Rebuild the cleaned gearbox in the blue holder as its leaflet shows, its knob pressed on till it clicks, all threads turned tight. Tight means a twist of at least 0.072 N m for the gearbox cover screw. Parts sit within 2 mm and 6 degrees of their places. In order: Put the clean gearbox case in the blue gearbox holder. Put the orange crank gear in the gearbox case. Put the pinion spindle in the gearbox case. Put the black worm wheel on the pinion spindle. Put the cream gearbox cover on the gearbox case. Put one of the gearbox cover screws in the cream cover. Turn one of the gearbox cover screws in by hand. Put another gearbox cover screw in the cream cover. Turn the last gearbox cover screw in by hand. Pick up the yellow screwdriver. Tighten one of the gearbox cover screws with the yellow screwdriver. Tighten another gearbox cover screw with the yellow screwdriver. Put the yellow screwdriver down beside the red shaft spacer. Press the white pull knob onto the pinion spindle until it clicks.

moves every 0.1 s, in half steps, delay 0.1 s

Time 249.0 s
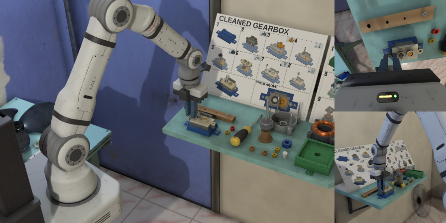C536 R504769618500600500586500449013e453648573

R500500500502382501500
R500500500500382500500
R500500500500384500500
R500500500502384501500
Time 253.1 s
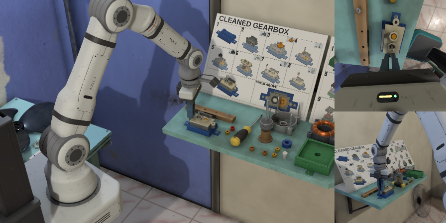C536 R504769618500600500459500409008e453648573

R500500500500618500500
R500500500500618500500
R500500500500616500500
R500500500498616499500
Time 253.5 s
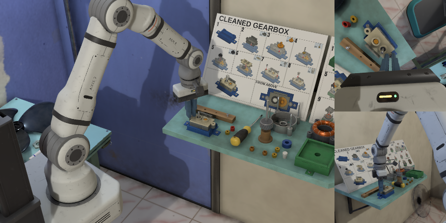C536 R504769618500600500405500469008e453648573

R500500500498618499500
R500500500498610499510
R500500500500570500506
R500500500500528500500
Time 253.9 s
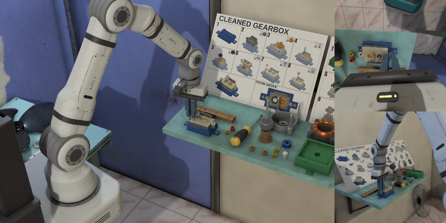C536 R504769618500600500413500548008e453648573

hold
hold
hold
hold
hold
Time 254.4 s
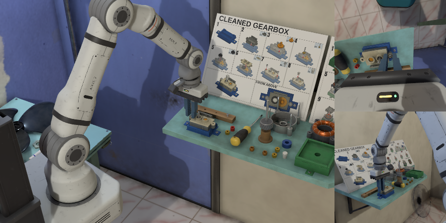C536 R504769618500600500419500559014e453648573

R500500500500454500500
R500500500500406500500
R500500500502384501500
R500498500502384501500
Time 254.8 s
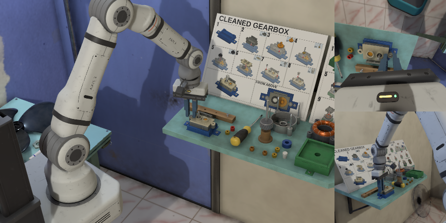C536 R504769618500600500402500521014e453648573

R501498498502384501500
R498500499500384500500
R500500500500384500500
R500500500500382500500
